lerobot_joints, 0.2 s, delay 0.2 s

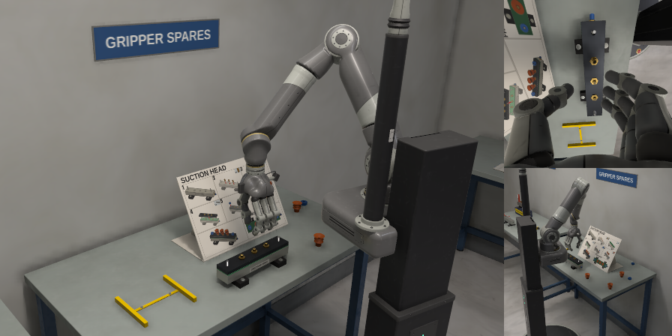R joints 2 35 54 129 -56 46 -118, 334 288 1013, -4 -1 -100, -98 -17 4, 52, tips 0 -38 175, 30 38 178, 0 37 177, -30 38 178. Torso joints 888. Base. Camera -958 1033 1799, 81 -46 -37, -48 -88 3
{"j1.pos": 1.5, "j2.pos": 34.7, "j3.pos": 53.9, "j4.pos": 129.0, "j5.pos": -55.9, "j6.pos": 46.3, "j7.pos": -117.8, "grip.pos": 34, "thumb_x.pos": 0.0, "thumb_y.pos": -38.1, "thumb_z.pos": 175.2, "index_x.pos": 30.3, "index_y.pos": 37.7, "index_z.pos": 177.6, "middle_x.pos": 0.0, "middle_y.pos": 37.4, "middle_z.pos": 177.5, "ring_x.pos": -30.3, "ring_y.pos": 38.3, "ring_z.pos": 177.6, "t1.pos": 887.8, "forward.pos": 0.0, "left.pos": 0.0, "turn_left.pos": 0.0}

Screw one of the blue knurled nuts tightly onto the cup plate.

{"j1.pos": 14.6, "j2.pos": 29.8, "j3.pos": 57.9, "j4.pos": 122.5, "j5.pos": -46.4, "j6.pos": 55.1, "j7.pos": -125.4, "grip.pos": 35, "thumb_x.pos": 0.0, "thumb_y.pos": -40.1, "thumb_z.pos": 176.1, "index_x.pos": 30.3, "index_y.pos": 37.7, "index_z.pos": 178.6, "middle_x.pos": 0.0, "middle_y.pos": 37.4, "middle_z.pos": 178.5, "ring_x.pos": -30.3, "ring_y.pos": 37.3, "ring_z.pos": 178.6, "t1.pos": 887.8, "forward.pos": 0.0, "left.pos": 0.0, "turn_left.pos": 0.0}
